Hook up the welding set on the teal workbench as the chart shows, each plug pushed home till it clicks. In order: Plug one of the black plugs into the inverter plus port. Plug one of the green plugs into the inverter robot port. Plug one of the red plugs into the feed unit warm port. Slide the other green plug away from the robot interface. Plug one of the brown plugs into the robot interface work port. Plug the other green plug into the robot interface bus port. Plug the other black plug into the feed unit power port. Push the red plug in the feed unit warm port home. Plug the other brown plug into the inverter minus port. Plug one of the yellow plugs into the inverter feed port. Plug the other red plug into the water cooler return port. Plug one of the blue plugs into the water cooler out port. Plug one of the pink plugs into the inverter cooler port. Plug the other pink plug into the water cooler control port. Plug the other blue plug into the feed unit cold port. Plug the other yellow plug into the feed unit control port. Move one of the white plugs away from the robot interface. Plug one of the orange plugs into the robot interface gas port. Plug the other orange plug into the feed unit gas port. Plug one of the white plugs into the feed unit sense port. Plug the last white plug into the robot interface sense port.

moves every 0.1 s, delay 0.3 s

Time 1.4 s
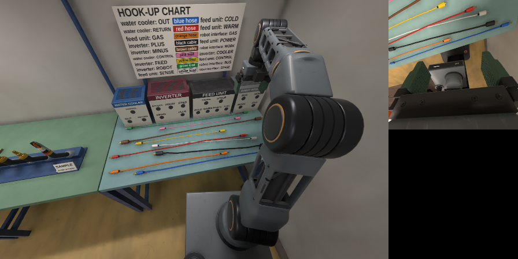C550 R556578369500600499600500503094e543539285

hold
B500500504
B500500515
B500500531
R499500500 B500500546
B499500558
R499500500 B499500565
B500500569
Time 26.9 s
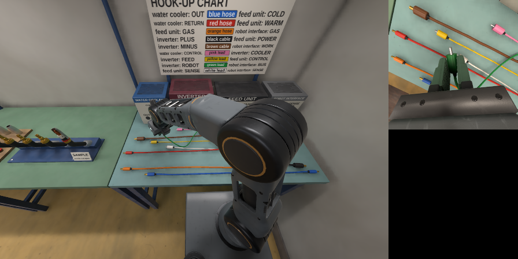C550 R460622350476592531580501560016e523539279

R537502519500519500500
R535503526500519500500
R534503533500519499500
R531504541500517499500
R527504544500515500500
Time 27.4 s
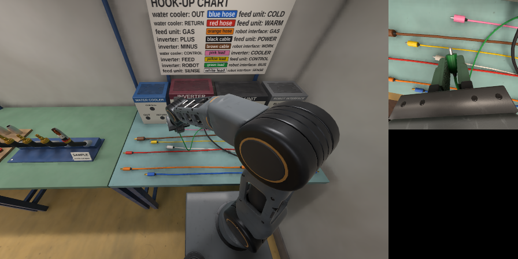C550 R481623357488592538596501529016e529537276

R518505538500510500500
R509505528500505499500
R503503516
R500501506501500500500
hold
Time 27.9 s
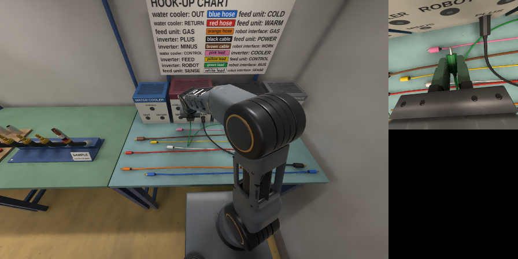C550 R494625377499592538600500503016e527541288

hold
hold
R501499506
R502497512
R502497514501500500500
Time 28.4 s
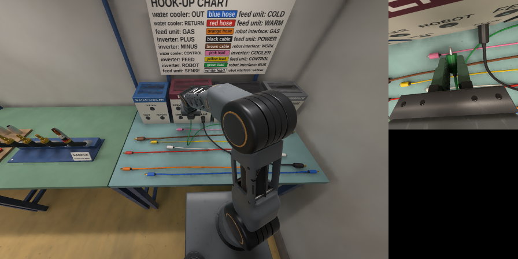C550 R494626380499592539600500502016e526542291

R502498513
R501500510
R500501508
R500502506
R500501507
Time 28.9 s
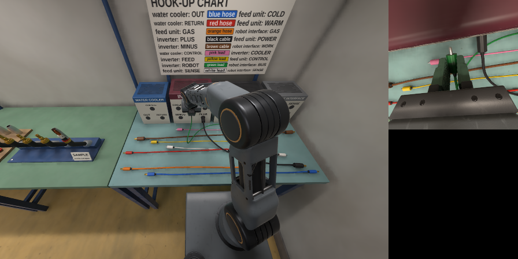C550 R495625386499592540600500502016e526544294

R500500508
R500500511
R500500513
R500500515
R500500512
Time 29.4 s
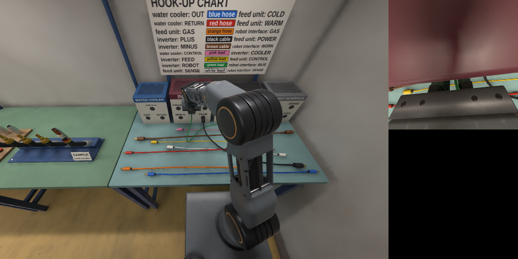C550 R495625390499592539600500502016e525545298

hold
R499500511
R500500511
R500500510
R500500504
R499500498503500501515
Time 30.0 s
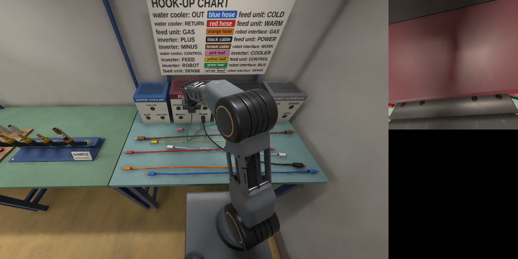C550 R495625392500593538600500502016e524547301

R500500497502500500514
hold
hold
R499500499
hold
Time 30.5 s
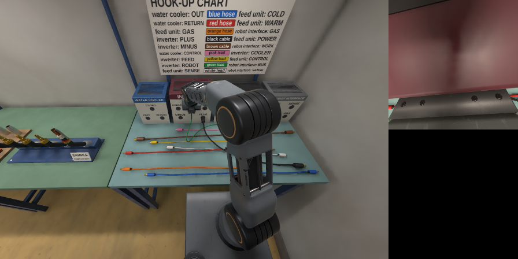C550 R495625390499592540600500502020e525546298

R500498499
R501488497
R505480493500502500494
R519484487500508501500
R535494482499514500500
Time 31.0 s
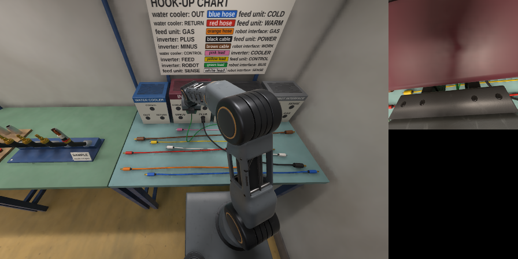C550 R495624390499592540600500502030e525545297

R542501479499517500500
R542506479500518500500
R542509480500518500500
R543509480500518500500
R543509480500518500500
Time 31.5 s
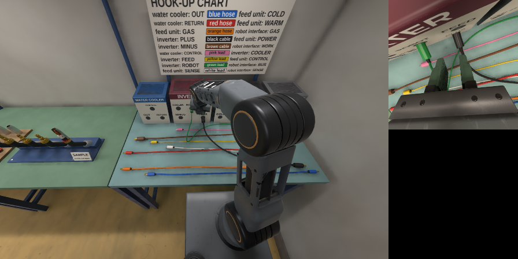C550 R510620381507592539598500481024e530541288

R543510480499518499500
R543511481499518499500
R542511481500518500500
R542510480500518500500
R542510481499518500500
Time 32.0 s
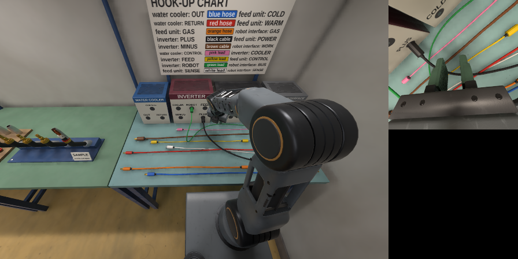C550 R534625370520592534586500449024e536538280

R542511481499518500500
R542511481500518499500
R543511480500517499500
R543512480500518500500
R542512481500518500500
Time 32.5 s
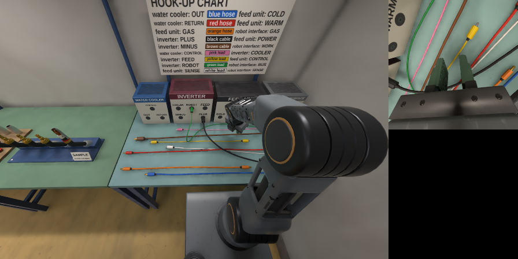C550 R557631359530592525564500423024e540537276

R541512482499518500500
R542513485499518500500
R542515488500517499500
R542516491500517499500
R540516494500517500500
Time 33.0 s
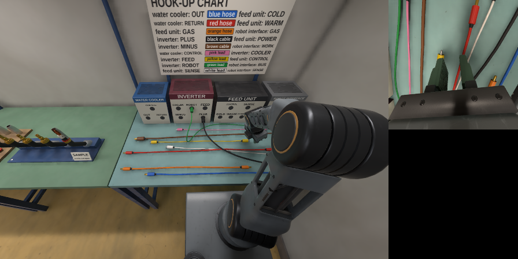C550 R580637349536592513534500406024e544537278

R533514498500514500500
R523510499500510499500
R512505500500506499500
hold
hold
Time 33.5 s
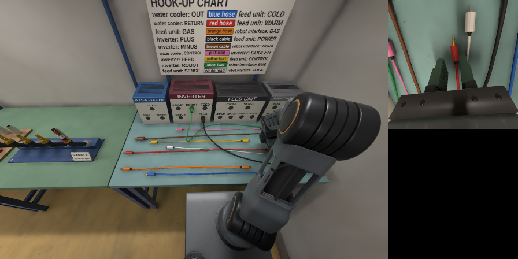C550 R600645345538592502506500400024e552541287

hold
hold
R500509500
R501516499
R501517499500499500500
R500515499
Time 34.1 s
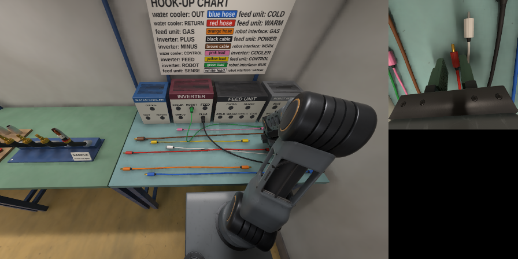C550 R602647345539592501502500400024e554542290

R500513499
R500511500
R500506500
hold
R500503500500500500476
